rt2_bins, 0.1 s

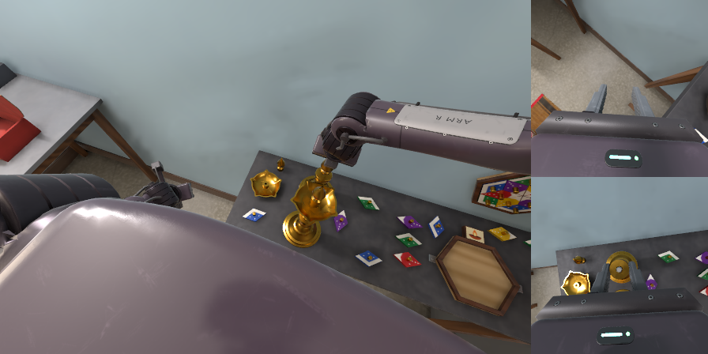R 544 24 252, 46 2 -89, 6 -100 1, 31. L 273 436 119, 36 34 -87, 68 -73 0, 44. Base. Camera 114 32 816, 43 22 -88, 45 -89 0

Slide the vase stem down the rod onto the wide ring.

0 128 128 123 128 128 128 255 128 128 128 128 128 128 154 128 128 128
